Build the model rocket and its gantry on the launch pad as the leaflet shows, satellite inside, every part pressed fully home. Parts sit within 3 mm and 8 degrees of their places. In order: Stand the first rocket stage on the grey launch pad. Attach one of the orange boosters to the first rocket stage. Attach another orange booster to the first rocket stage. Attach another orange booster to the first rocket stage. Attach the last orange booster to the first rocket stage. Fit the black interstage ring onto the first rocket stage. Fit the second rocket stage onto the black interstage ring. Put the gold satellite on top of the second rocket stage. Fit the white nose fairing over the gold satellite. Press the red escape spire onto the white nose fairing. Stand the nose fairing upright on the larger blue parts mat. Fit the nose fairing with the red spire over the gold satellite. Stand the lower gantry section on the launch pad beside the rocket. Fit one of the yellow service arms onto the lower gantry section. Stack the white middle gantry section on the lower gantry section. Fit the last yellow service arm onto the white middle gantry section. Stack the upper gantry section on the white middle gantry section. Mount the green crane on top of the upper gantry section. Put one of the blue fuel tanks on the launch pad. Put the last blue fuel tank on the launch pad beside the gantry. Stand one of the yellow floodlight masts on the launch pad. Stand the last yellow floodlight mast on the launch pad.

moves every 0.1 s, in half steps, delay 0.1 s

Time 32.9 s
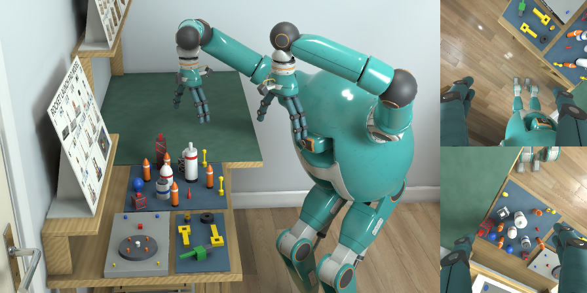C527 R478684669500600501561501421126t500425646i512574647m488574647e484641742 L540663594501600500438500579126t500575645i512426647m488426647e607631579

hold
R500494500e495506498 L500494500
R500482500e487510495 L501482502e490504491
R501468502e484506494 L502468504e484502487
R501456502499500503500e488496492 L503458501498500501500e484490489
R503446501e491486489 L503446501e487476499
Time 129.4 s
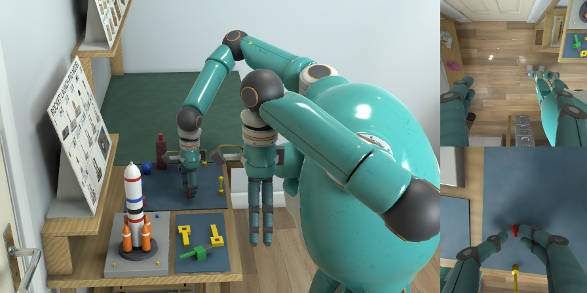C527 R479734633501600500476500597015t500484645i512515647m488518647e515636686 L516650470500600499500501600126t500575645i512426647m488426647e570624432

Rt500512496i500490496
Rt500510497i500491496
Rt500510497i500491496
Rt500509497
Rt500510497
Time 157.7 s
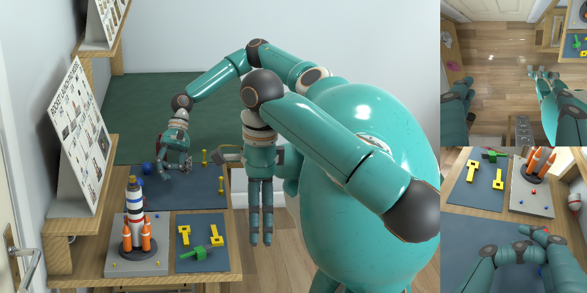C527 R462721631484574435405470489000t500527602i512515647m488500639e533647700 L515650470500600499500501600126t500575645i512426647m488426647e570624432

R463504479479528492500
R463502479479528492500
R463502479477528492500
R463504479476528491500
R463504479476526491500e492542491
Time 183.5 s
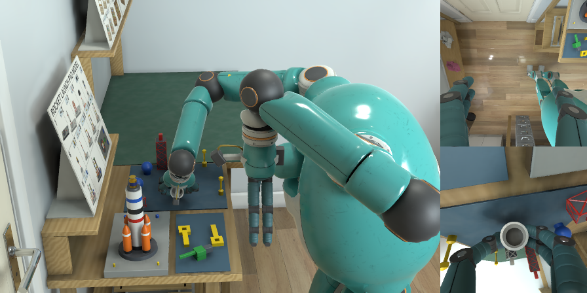C527 R469731629490575566401488499033t500475645i512525647m488525646e494659657 L515650470500600499500501600126t500575645i512426647m488426647e570624432

R500510500e495490493
R500508500e495490493
Re497490493
hold
hold
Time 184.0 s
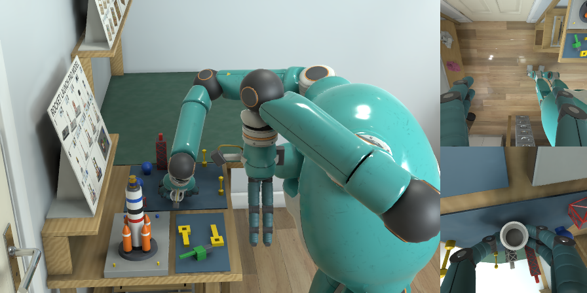C527 R469734629490575565401487499033t500475645i512525647m488525646e493656655 L516650470500600499500501600126t500575645i512426647m488426647e570624432

hold
Rt500509497i500493498m500493498
Rt500499500i500499500m500499500e497490497
Rt500499500i500502500m500501500
Rt500498500i500503500m500503500
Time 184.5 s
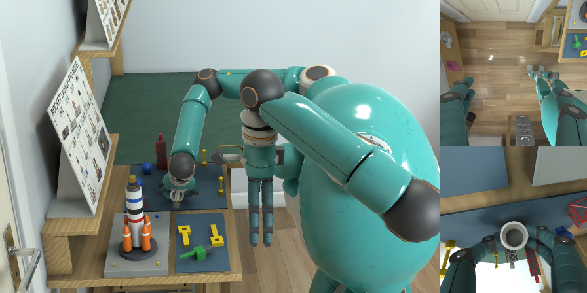C527 R469734629490575565401487499034t500474645i512525647m488526646e493655655 L516650470500600499500501600126t500575645i512426647m488426647e570624432

Rt500497500i500504500m500504500
Rt500493500i500507500m500508500
Rt500493500m500506500
hold
hold
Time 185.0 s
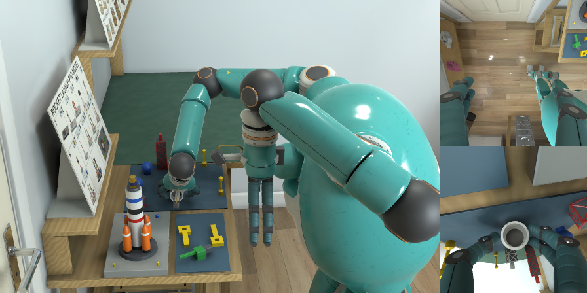C527 R469734629490575565401487499048t500467645i512532647m488532646e493655655 L516650470500600499500501600126t500575645i512426647m488426647e570624432

hold
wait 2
R499498503491500500500
R500496504482498499500
R501496506472498497500
R501496506466498497500
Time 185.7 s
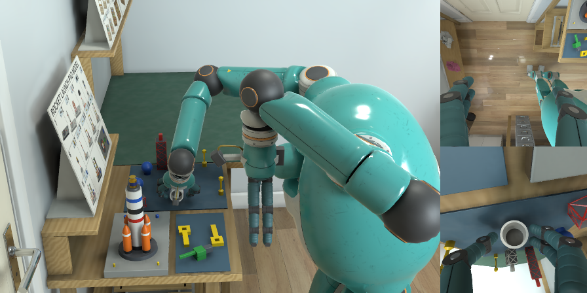C527 R469733629490579560401488499051t500465645i512534647m488534646e494653658 L515650470500600499500501600126t500575645i512426647m488426647e570624432

R498496505464498498500
R500496504464498498500
R501498506463498496500e541482560
R499496507462498497500
R499498507462498499500
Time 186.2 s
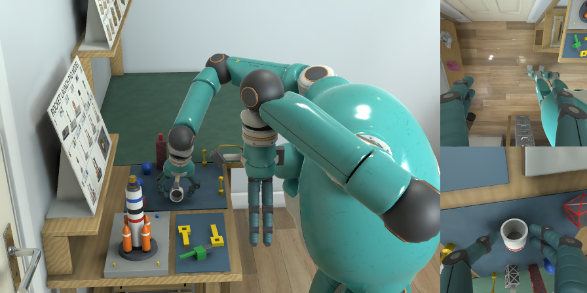C527 R469733630492594532400491501051t500465645i512534647m488534646e503650674 L516650470500600499500501600126t500575645i512426647m488426647e570624432

R501500508464496498500
R501498506464496498500
R499498507464498498500
R499500507463498496500
R499500507463498496500
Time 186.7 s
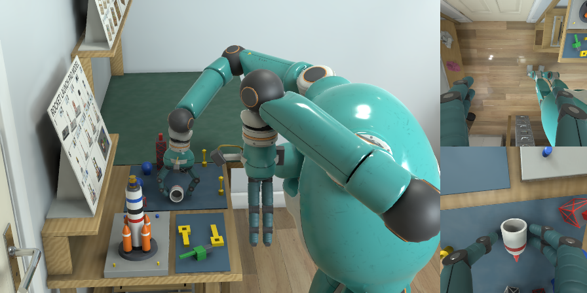C527 R469733631493600498400493501051t500465645i512534647m488534646e515648688 L516650470500600499500501600126t500575645i512426647m488426647e570624432

R499500507462498499500
R501500506462498499500
R501502508464498498500
R499502507464498498500
R499504507464496498500
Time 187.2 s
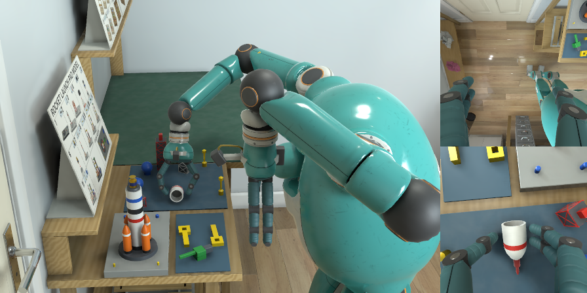C527 R469732631497594465400497501051t500465645i512534647m488534646e525650696 L516650470500600499500501600126t500575645i512426647m488426647e570624432

R499504507464496498500
R501504506463498496500e517524508
R501504506463498496500
R500504504462498499500
R500504504464498498500
